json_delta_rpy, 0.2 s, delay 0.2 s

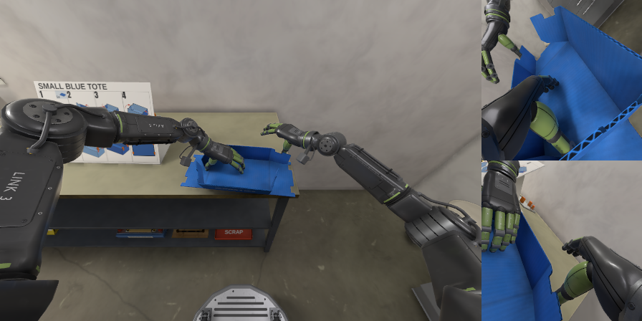R 616 -129 81, 39 35 -85, 61 60 52, 96, tips 14 -12 123, 21 106 124, 4 106 125, -12 107 121, -28 103 103. L 543 64 9, 13 -2 -99, 8 100 -1, 96, tips 16 22 117, 21 -116 118, 4 -117 119, -13 -117 116, -28 -114 95. Base. Head 0 46. Camera 101 -1 520, 70 0 -72, 0 -100 0

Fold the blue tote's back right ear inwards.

{"right": {"position": {"x": 6.5, "y": 25.6, "z": 0.5}, "rotation": {"roll": -0.2, "pitch": -0.2, "yaw": -4.4}}}
